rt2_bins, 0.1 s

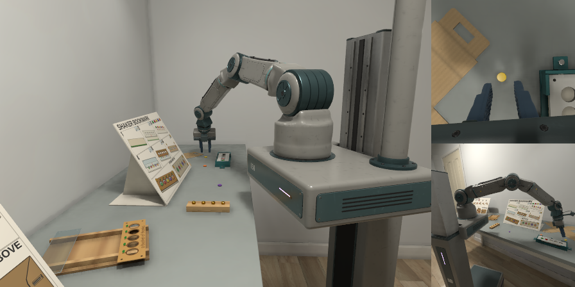R 191 -733 47, -9 -36 -93, -97 24 0, 30. Base. Camera 425 633 362, -20 -96 -20, -98 21 -3

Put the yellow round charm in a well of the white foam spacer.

0 128 124 123 128 128 128 186 128 128 128
